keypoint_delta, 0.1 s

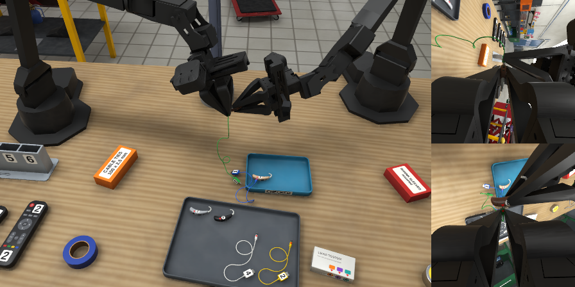R 18 444 540, 37 90 -22, 90 -40 -15, 4. L 42 450 563, -94 23 -26, -24 -97 -2, 8. Camera 633, -1 71 71, 100 1 0

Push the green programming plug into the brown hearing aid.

R500500501504498499496501500 L500500500502507499498492499
